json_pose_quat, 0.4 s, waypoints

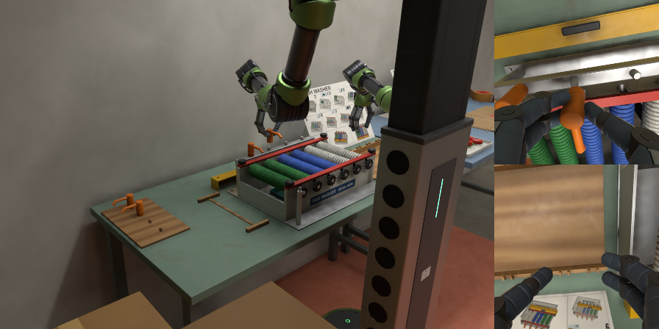R 363 -399 164, 0 0 -100, 0 100 0, 53, tips 0 -35 145, 12 35 147, -12 35 147. L 497 -24 186, -14 4 -99, -26 -97 0, 13, tips 0 14 143, 12 -15 145, -12 -16 146. Base. Camera -658 1058 719, 71 -59 -39, -64 -76 0
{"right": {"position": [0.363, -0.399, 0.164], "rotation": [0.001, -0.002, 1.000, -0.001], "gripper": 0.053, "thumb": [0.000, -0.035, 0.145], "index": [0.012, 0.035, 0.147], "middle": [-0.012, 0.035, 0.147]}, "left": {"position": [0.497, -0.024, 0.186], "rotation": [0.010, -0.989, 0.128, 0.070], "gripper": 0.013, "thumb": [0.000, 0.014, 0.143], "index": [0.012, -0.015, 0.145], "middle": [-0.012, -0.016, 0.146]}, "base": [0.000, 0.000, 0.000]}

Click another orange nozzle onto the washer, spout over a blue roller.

{"right": {"position": [0.363, -0.400, 0.164]}, "left": {"position": [0.499, -0.024, 0.177], "rotation": [0.026, -0.989, 0.127, 0.064], "gripper": 0.000, "thumb": [0.000, -0.009, 0.132], "index": [0.012, 0.007, 0.134], "middle": [-0.012, 0.009, 0.134]}}
